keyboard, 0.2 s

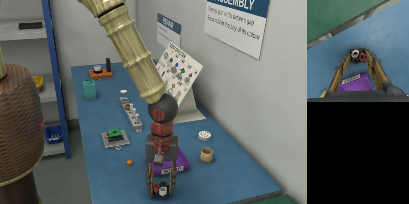R 30 638 681, 0 100 0, -100 0 9, 50. Base. Camera 670, 0 45 89, 100 -1 0

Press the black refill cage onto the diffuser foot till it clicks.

> a9 r22 w13 e7 x10
